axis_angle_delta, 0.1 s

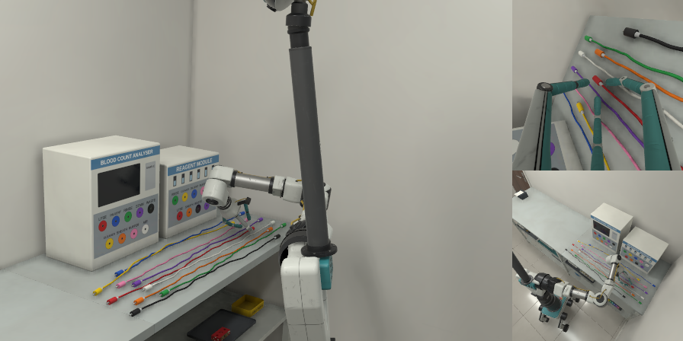R 348 -785 939, -30 -73 -61, 23 57 -79, 38, tips 0 -25 200, 22 13 199, -22 12 200. Base. Camera -2 1280 1660, 15 -96 -23, -98 -17 6

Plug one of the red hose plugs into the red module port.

position: -0.4 -0.9 -0.6; gripper: 3.4; thumb: 0.0 0.3 0.0; index: -0.2 -0.1 0.0; middle: 0.3 -0.2 0.0
